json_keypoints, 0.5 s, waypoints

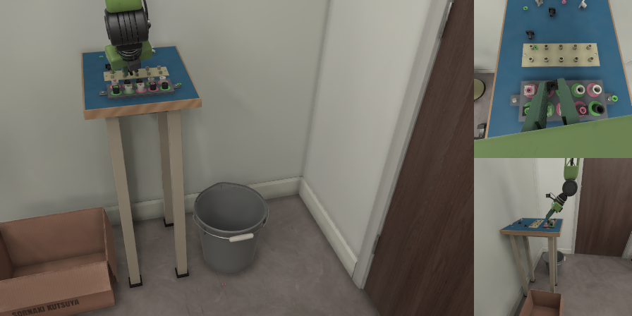R 858 -39 849, 46 43 -77, 81 -56 17, 19. Camera -45 -848 1401, 73 37 -58, 47 -88 4
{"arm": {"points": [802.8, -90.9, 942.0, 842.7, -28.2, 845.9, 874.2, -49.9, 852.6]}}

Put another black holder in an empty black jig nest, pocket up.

{"arm": {"points": [784.3, -96.3, 923.3, 834.5, -21.9, 841.9, 858.8, -45.7, 842.3]}}
